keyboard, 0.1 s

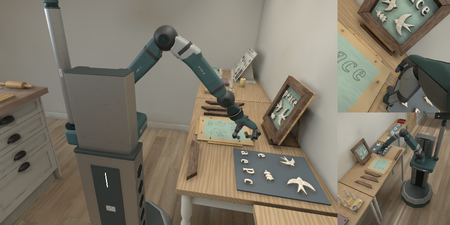R 362 535 842, 0 100 0, 99 0 -16, 30, tips 16 16 107, 16 78 107, 6 44 74. Base. Camera 1432, 0 42 91, 100 -1 0

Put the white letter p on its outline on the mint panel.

B -30 0 0.1
